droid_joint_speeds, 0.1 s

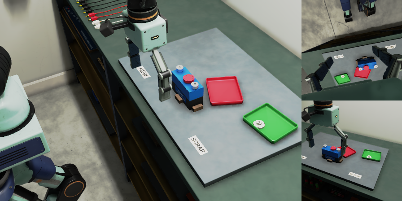R joints 22 4 -3 117 0 59 -25, 373 -159 181, 0 0 -100, 0 100 0, 138. Torso joints 283. Base. Camera 78 -808 761, 31 68 -67, 88 -47 -7

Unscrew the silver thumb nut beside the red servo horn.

[-0.11, 0.13, -0.04, -0.14, 0.01, 0.03, 1.37, 0.29, 0.000, 0.000, 0.000, 0.00]
